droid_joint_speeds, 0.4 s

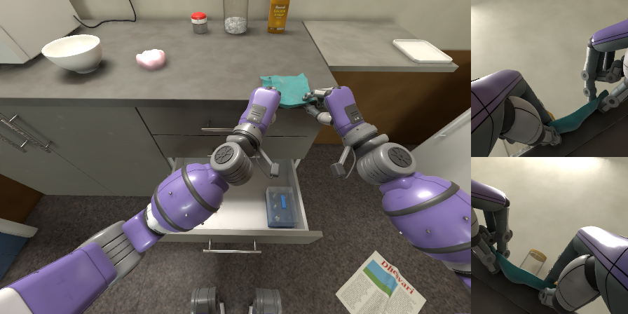R joints 34 47 -13 118 -44 -3 90, 568 -187 907, 80 39 -45, 40 20 89, 0, tips 15 39 123, 16 55 124, 7 45 63, -10 43 55. L joints 58 13 -53 110 -45 -36 64, 568 -105 904, 80 -39 -46, -41 20 -89, 0, tips 15 -40 126, 17 -53 126, 6 -44 71, -10 -40 63. Torso joints 321. Base. Head 0 54. Camera 187 0 1191, 58 0 -81, 0 -100 0

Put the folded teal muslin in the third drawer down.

[0.13, 0.29, -0.18, 0.12, 0.19, -0.24, 0.08, 1.00, 0.000, 0.000, 0.000, 0.000, 0.000, 0.000, 0.000, 0.000, 0.000, 0.000, 0.000, 0.000, 0.11, 0.03, -0.04, 0.11, 0.28, -0.19, -0.15, 1.00, 0.000, 0.000, 0.000, 0.000, 0.000, 0.000, 0.000, 0.000, -0.009, 0.000, 0.000, -0.007, 0.000, 0.000, 0.000, 0.000, 0.00, 0.00]
